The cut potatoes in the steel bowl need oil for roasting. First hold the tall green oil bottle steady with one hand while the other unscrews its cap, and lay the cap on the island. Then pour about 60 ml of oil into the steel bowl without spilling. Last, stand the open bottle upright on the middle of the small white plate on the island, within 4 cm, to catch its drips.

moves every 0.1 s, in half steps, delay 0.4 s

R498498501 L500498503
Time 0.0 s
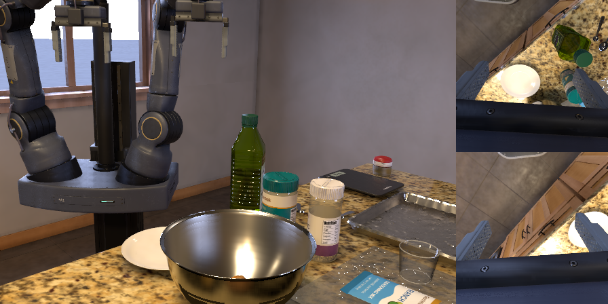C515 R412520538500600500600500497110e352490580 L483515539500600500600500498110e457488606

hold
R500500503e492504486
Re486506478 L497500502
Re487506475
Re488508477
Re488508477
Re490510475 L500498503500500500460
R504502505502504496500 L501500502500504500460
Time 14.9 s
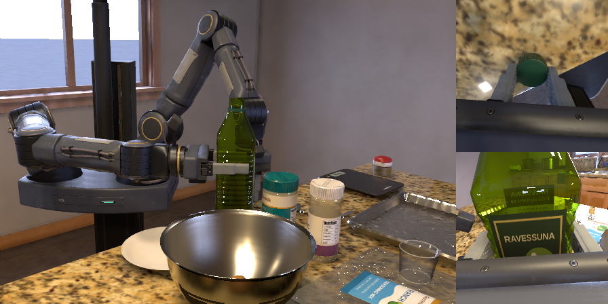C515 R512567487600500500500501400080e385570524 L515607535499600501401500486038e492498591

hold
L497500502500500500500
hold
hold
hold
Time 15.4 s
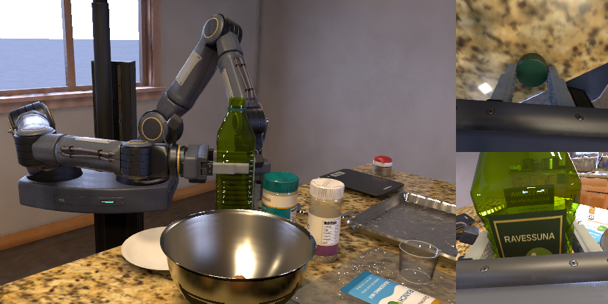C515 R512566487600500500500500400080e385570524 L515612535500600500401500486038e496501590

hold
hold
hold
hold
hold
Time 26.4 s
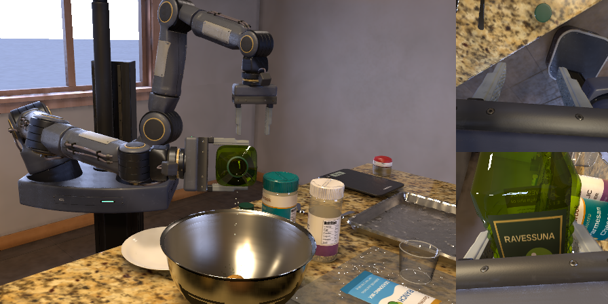C515 R513566481600500501500597475080e391563527 L519565549500600500401500486066e462488602

R495494504464500499500
R495496504466500500500
R488496501464502501500
R476498498465506503500
R460500492468510503500
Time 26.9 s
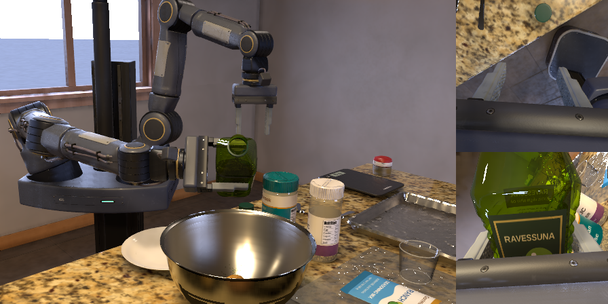C515 R512566481600500501500581442080e391564527 L519565549500600500401500486066e462488602

R450502489468512503500
R443500487467514506500
R442502485467514506500 L500498503
R443500487469514505500
R445502485468514503500
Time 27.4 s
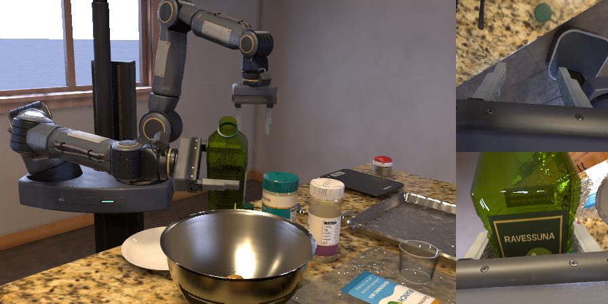C515 R507567479600502495494558419080e383563524 L518565549500600500401500486066e462488602

R443502487466516505500
R443502487467516506500
R445500488469514505500
R449504488469512505500
R460516489475510503500
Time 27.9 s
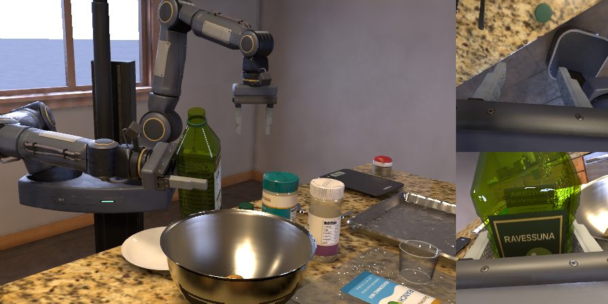C515 R492569474598503480480529407080e364563518 L519565549500600500401500486066e462488601

R473530493484508502500
R486542501
R494542502
R498534504
R498522501497500500500
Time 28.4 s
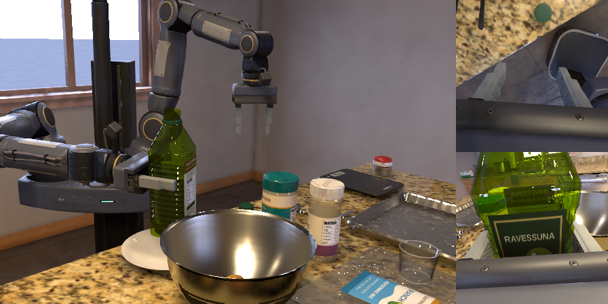C515 R480571471595501468468504405080e351569516 L519565549500600500401500486066e462488601

R498512504
R498508504
hold
hold
hold
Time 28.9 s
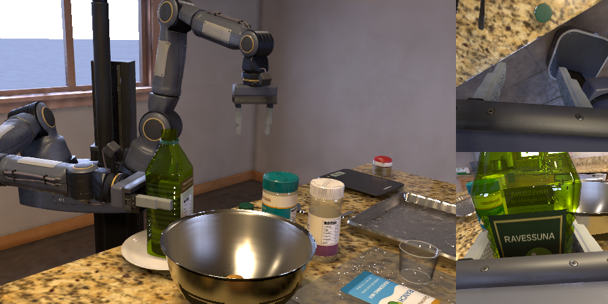C515 R479582470594500466466500406080e350580517 L519565549500600500401500486066e462488601

R498496501
hold
hold
hold
hold
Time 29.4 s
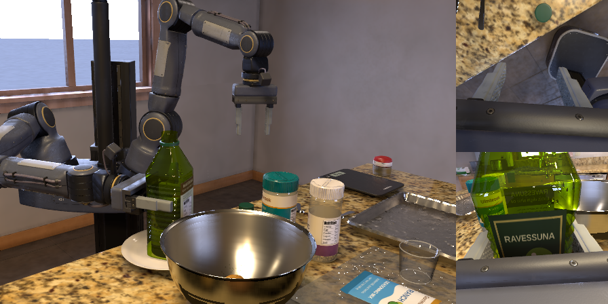C515 R479582470594500466466500406080e350582517 L519565549500600500401500486066e463488601

hold
hold
hold
R497498502500500500530
hold
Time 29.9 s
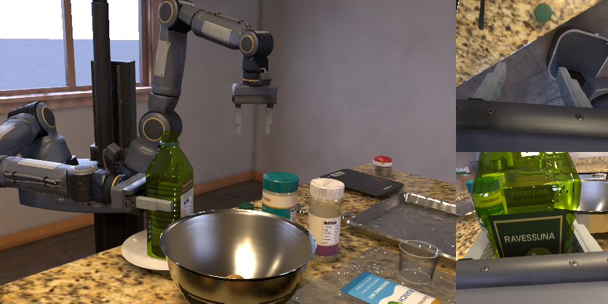C515 R479582470594500466466500406080e350582517 L519565549500600500401500486066e463488601

hold
hold
R500498503
R500498503
R497498502
